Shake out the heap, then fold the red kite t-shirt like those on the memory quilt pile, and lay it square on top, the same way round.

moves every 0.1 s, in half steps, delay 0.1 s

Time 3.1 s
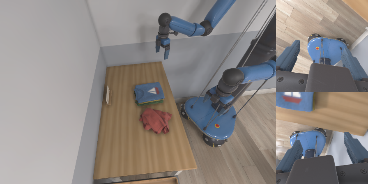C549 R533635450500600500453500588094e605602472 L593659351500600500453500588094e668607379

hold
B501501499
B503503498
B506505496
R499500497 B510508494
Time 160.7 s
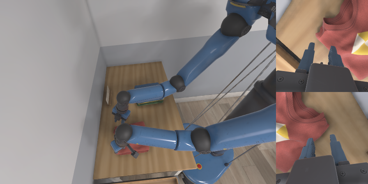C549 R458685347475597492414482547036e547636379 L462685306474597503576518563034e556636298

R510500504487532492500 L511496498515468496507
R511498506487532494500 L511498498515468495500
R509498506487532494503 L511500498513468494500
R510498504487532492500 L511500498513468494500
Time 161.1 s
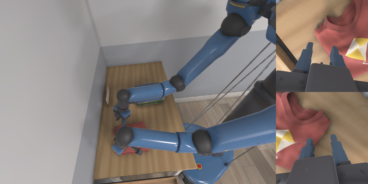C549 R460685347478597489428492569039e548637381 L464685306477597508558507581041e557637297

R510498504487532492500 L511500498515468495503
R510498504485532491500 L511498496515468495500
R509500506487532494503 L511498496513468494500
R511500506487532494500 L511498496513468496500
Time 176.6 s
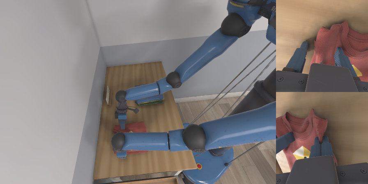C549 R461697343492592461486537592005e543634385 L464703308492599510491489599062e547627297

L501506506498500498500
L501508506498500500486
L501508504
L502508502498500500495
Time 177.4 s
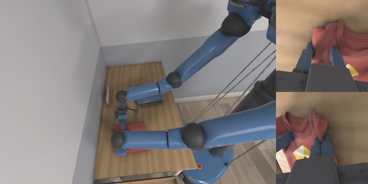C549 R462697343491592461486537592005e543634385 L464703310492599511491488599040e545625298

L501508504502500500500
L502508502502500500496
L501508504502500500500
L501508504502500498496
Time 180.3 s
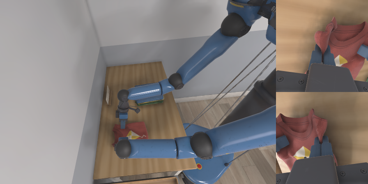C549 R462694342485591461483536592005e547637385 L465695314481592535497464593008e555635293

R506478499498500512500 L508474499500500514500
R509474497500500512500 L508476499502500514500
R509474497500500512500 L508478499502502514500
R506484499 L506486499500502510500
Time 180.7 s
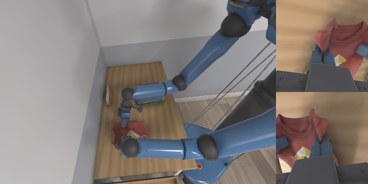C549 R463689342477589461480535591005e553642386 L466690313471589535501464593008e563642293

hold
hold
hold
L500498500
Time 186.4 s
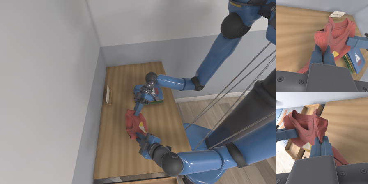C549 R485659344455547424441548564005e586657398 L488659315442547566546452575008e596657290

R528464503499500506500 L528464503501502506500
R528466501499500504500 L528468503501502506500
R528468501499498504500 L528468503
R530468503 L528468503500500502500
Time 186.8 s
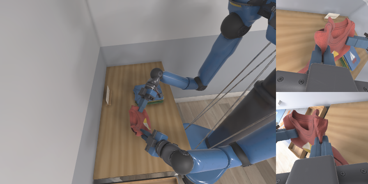C549 R491651345454544423438546564005e591658399 L494651316440544567548454574008e601658290

R530468503500500502500 L530468503
R530470503500500502500 L530470503500500502500
R528472503 L528472503
R528472503500500502500 L528474503500502502500
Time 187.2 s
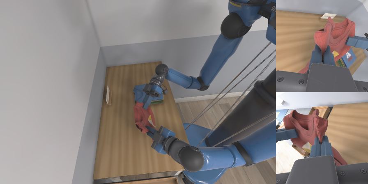C549 R498644346453544423438545564005e594658399 L501644316439544566548455575008e604658291

R530474501 L530474503
R530476501500498502500 L530476503502500502500
R528478503500498502500 L528478503
R518486501 L518486503
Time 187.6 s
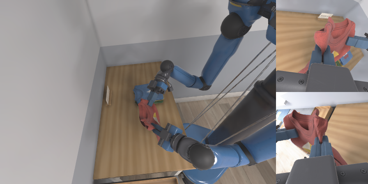C549 R504639346452543423437544564005e597659399 L507639317438543566549455575008e608658291

hold
hold
hold
hold
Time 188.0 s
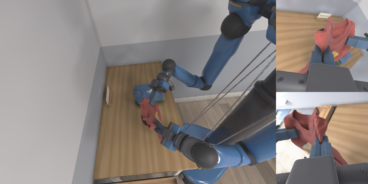C549 R506638346453543423437544564005e598659400 L508638317439543566549455574008e609659292

hold
hold
hold
B500499500
B499493500
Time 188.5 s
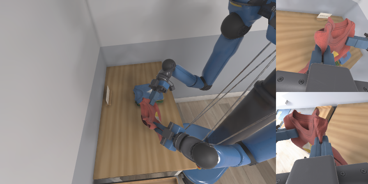C549 R506638346452543423437544564005e598659400 L509638317438542566549455574008e609659292

B497486500
L501498504498500502500 B495478500
B493471500
B492465500
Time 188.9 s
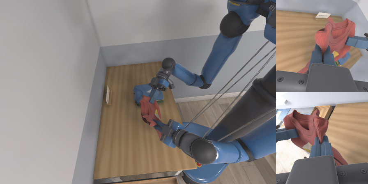C549 R506638351453543423437544564005e599659405 L509638322438542566549455574008e609659297

B491460500
R500500502 B490455500
L500500502 B489452500
B489449500
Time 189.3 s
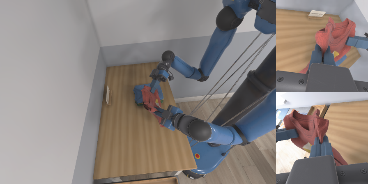C549 R508638369453543423437544564005e601659423 L511638340438543566549456575008e612659315

B488447500
B488447500
B488448500
B489450500
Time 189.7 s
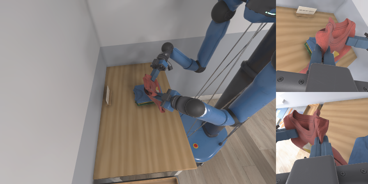C549 R511638393453543423437544564005e604659446 L514638364438543566549456575008e614659338

B490453500
B491457500
B491461500
B492467500
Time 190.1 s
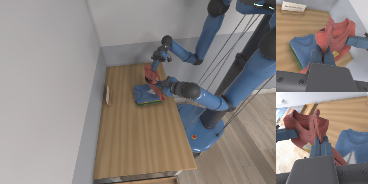C549 R513638415453543423437544564005e606659468 L516638386438543566549456575008e616659360

B494474500
B496481500
B497488501
hold
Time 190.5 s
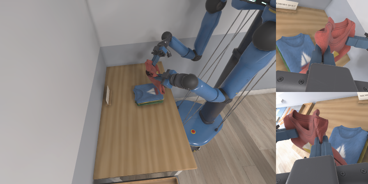C549 R515638427452543423437544564005e607659480 L518638398438543566549456575008e618659372

hold
hold
hold
hold
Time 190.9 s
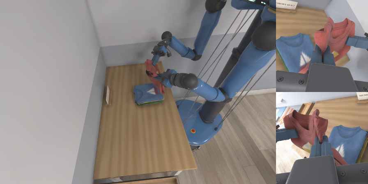C549 R515638427453543423437544564005e607659481 L518638398438543566549456575008e618659373

hold
hold
hold
hold
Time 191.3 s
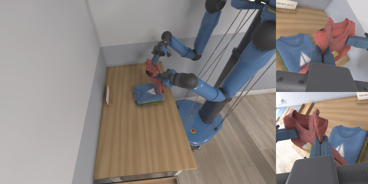C549 R515638428453543423437544564005e607659481 L518638399438543566549456575008e618659373

R504508501500500498500 L506508501500500498500
R510516504501498496500 L511516504501500496500
R510518504501498494500 L513518504501500494500
R508518503501498494500 L511518504501500494500
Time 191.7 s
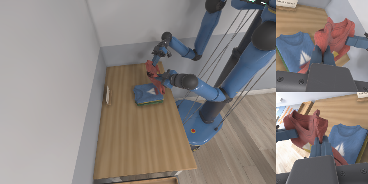C549 R516640428454544423437545563005e609659481 L519640399439543566549455575008e620659374

R506520503501498496500 L508518503499500494500
R504518503499500496500 L504518501499498494500
R504518503499500494500 L502518500501498494500
R504518501501498494500 L504518503501500496500
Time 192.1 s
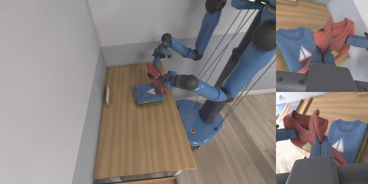C549 R517644428456546423439548563005e610659482 L520644400440546565546453575008e622659374

R502518500501498494500 L504518503501500496500
R500516500501498494500 L500518500501500494500
R498516500501498494500 L498516500501500492500
R494518499501500492500 L494516499501500492500
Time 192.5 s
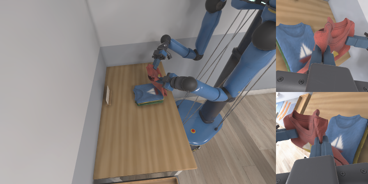C549 R517648429459548423440550563005e611659482 L521648400442548566544450575008e623659374

R488518500500500490500 L488516498501500492500
R484516499500498490500 L484516497502500490500
R478516498501498492500 L480516497500498490500
R478514498501500492500 L478516496499498492500
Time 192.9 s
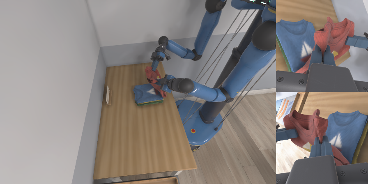C549 R515652428463551423443554563005e607659481 L519652399445551566540447575008e620659374

R486508498 L486510498501500494500
R496502499
hold
hold
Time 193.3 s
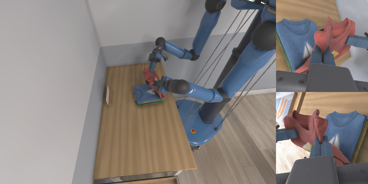C549 R511654428465553423446555563005e604658481 L515654399447554566537445575008e617658373

hold
hold
hold
hold
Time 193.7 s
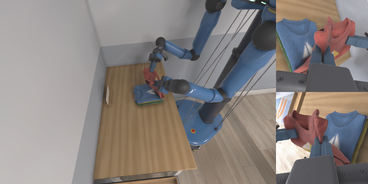C549 R512654428464553423445555563005e604658481 L516654399447553566537445575008e617658373

hold
hold
hold
R502502502502500490500 L500500502501500492500
R502504502501500482500 L500502502503500482500
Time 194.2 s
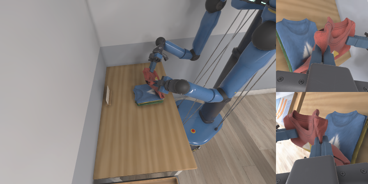C549 R512654428465554423446556563005e604658481 L516654399447554566537445575008e617659373

R498504502502500478500 L498504502504500478500
R496504501504500478500 L498506502502500478500
R496506499504500478500 L498506500501500480500
R496506499502498478500 L496506499503500480500
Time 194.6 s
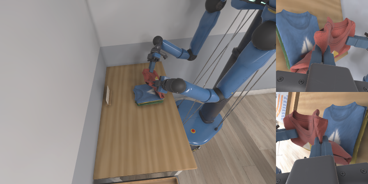C549 R511655429474560424456562565005e598658480 L515655400456560567527438574008e611658372

R492508501501498482500 L492508499503500482500
R488512500502500486500 L486512498503500484500
R482520499502500486500 L480518497502500486500
R476524498500500486500 L476524496500500486500
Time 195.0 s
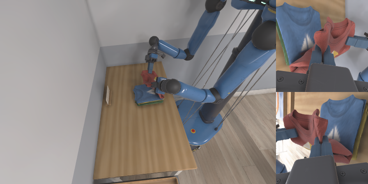C549 R509658428483564425463566565005e591656480 L513658399464564568519433572008e605657371

R470528497500500486500 L470528495500498486500
R470528497502500488500 L470528495502498488500
R482516499501500492500 L482516497501500492500
R494504499 L494504499
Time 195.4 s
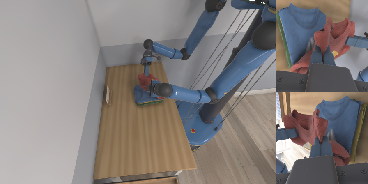C549 R503664428489566426470569566005e584654479 L507664398470566569512431571008e598655370

hold
hold
L502500500
hold
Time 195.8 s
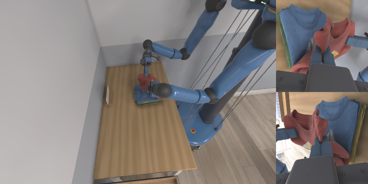C549 R503664427489566426470569566005e583654479 L507664398471566569512431572008e597654370

hold
hold
hold
R490512498501500494500 L490510498501498496500
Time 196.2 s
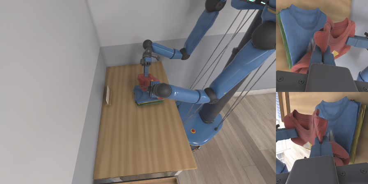C549 R503664427490566426470569566005e583654479 L506664398471566569512431572008e597654370

R478524498502500490500 L478524496502498490500
R472528497502500488500 L475528494502498486500
R474528495502500488500 L477528494502498488500
R478526496502500488500 L481526495502498488500
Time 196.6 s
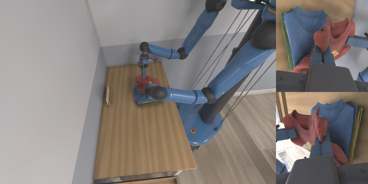C549 R498669427495568427475570567005e579652478 L502669397475568569506430571008e593653369

R482524497502500488500 L483524495502498488500
R484524497502500490500 L485524495500498490500
R484526497501500492500 L485526495499500492500
R482524499501500492500 L484526497501500492500
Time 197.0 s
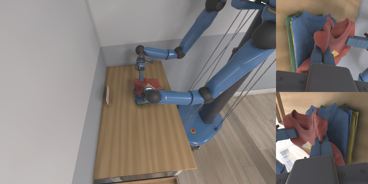C549 R494675426501569427480571567005e573649477 L498675396480569570500429570008e588651368

R484524499501498492500 L486524498501498492500
R488524498501498492500 L490524496501498492500
R492522499501500494500 L492522497501498494500
R494518499501500496500 L492518497501498496500
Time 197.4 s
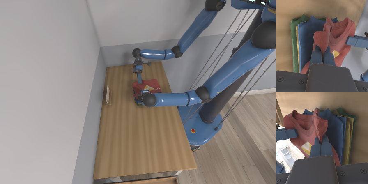C549 R491680425506569428484572568005e567646477 L495680396484569571495428569008e584649368

R494516499501500496500 L494516499499500496500
R494516499501502496500 L496516499499500496500
R496514501 L496516499
R498514502500500498500 L496514499500500498500
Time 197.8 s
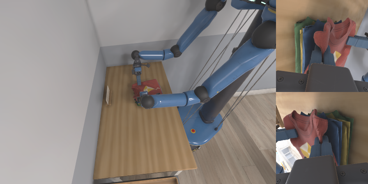C549 R490684425507569428486572568005e565645476 L494684396485569570493428569008e582647367

R498512500503500496500 L498510500501500496500
L500508500
hold
hold
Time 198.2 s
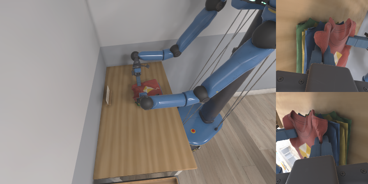C549 R489686425508570429487571569005e564644476 L494686395487569571492428569008e580647367

L500502500
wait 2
R508482501499500504500 L508482501499500504500
R515464505499500508500 L513464504498500510500
R519456505498502510500 L519456505498502512500
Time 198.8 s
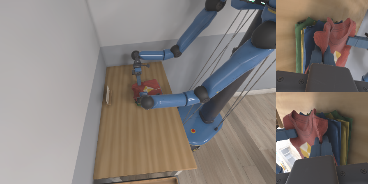C549 R490683425506570429486571569005e565645476 L495683396485569570494428569008e581647367

R522456504496502510500 L521454506498502510500
R524458504496500510500 L522458504501502508500
R524460504496500510500 L522460504500502510500
R526460503498500512500 L524462504500502510500
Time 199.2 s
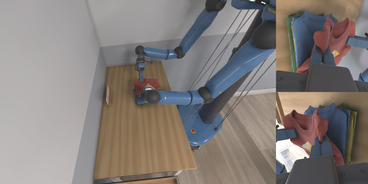C549 R495674427500569428481571568005e572649477 L499674397480569570500429570008e587650368

R528460503498500512500 L527462507498502512500
R532462504498500512500 L530462505498502512500
R534464504498502512500 L532462506500502512500
R532466504498502512500 L532464506500502512500
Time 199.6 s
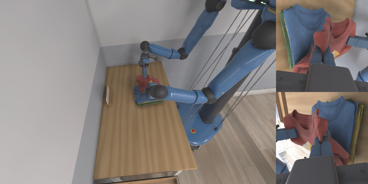C549 R501666427493568427475570567005e579652478 L505666398475568569507430571008e593653369

R530468503498500510500 L530468505500502512500
R526470505498500510500 L524470504500500510500
R522472504498500510500 L520472503499500508500
R520472503499500508500 L520474503499502508500
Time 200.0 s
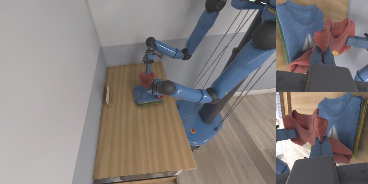C549 R508659428487566426470568567005e586655479 L511659399469566569514432572008e599655370

R520474503499500508500 L520474503499502508500
R518476503498500510500 L518476503500502510500
R516478503498500510500 L516478503500502510500
R510488502 L510486502
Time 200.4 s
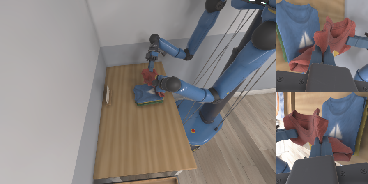C549 R512653429482564426465566566005e590656480 L515653399465564569519433572008e603656371

hold
hold
hold
R500498500
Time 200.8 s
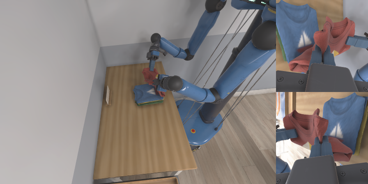C549 R512652429481564426464566566005e591656480 L516652400465564569520434572008e604656371

hold
hold
hold
hold
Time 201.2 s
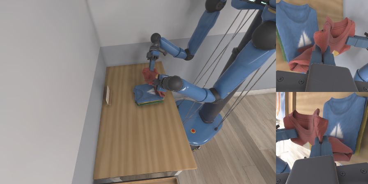C549 R512652429481564426464566566005e591656480 L516652400465564569520434572008e604656371

hold
R508502501500498500500 L508502501
R514506502 L516506503500498500500
R514508502500498500500 L518508503
R512508502 L514508500
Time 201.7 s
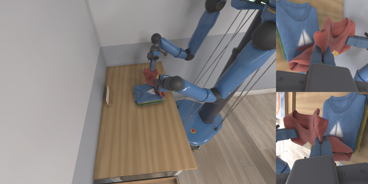C549 R514653429482564425464566566005e593657480 L518653400464564568519434572008e606657371

R508508501500498502500 L508508499500498500500
R504510501 L504510501
R502512500498498498500 L502512500500500498500
R498512500499498496500 L498514500501500496500
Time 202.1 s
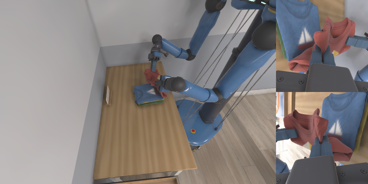C549 R516655429482564425463566565005e595657480 L519655400464564568518433572008e609657372

R496514499501500496500 L494514499501500496500
R494514499501500494500 L492514499499500496500
R490516498501500492500 L490516498499500494500
R486516500501500492500 L488516498501500492500
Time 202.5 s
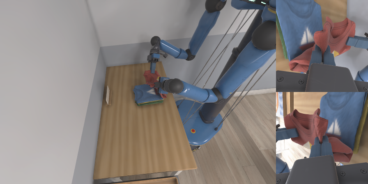C549 R514659429486565425465568565005e594657480 L518659400466565568516433572008e608657372

R482516499501500492500 L482516497502500490500
R476518496501500492500 L476518496502500490500
R472518495501500492500 L472518495501500492500
R472518497501500492500 L472518495501500492500
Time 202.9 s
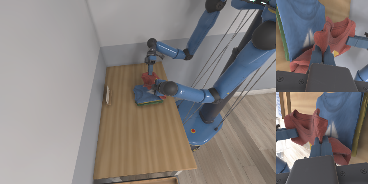C549 R510663429490566426470569566005e590656480 L514663399471566569511431571008e604656371

R482510499501500494500 L482510497
hold
R502498500
hold
